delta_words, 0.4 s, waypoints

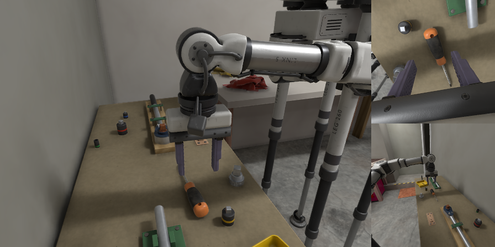R 15 282 383, -1 100 0, -99 -1 -16, 58. Camera 392, -2 44 90, 100 4 0

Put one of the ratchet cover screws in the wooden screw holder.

R left 20 up 25 away 64 cw 17 close 38
